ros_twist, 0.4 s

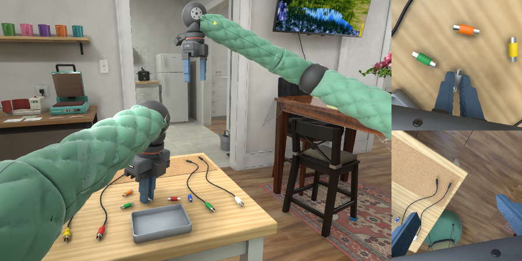R 816 -394 1147, 0 0 -100, 0 -100 0, 110. L 770 -27 865, 14 -1 -99, -12 -99 0, 10. Camera 386 431 1186, 45 -86 -25, -89 -46 -1

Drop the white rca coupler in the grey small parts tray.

right_twist: {linear: {x: 0.000, y: 0.000, z: 0.000}, angular: {x: 0.00, y: 0.00, z: 0.00}}
right_gripper: {position: 0.110}
left_twist: {linear: {x: -0.002, y: 0.001, z: 0.026}, angular: {x: -0.02, y: 0.01, z: -0.04}}
left_gripper: {position: 0.000}
